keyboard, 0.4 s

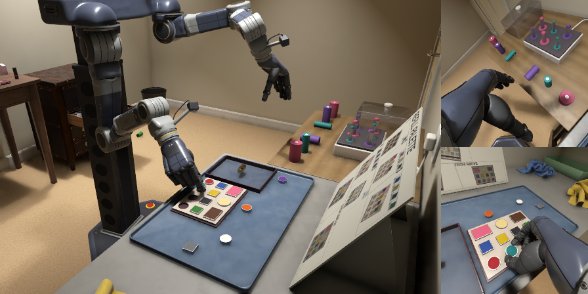R -52 494 779, 48 88 6, 15 -2 -99, 11, tips 16 28 125, 15 65 125, 7 43 70, -10 41 62, -21 40 56. L 186 347 1075, -1 97 -23, -75 -16 -64, 96, tips 15 12 123, 21 -106 124, 4 -106 125, -13 -107 122, -28 -104 102. Base. Camera 529, 0 44 90, 100 -1 0

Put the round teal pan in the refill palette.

R> d1 f4 s1 x11
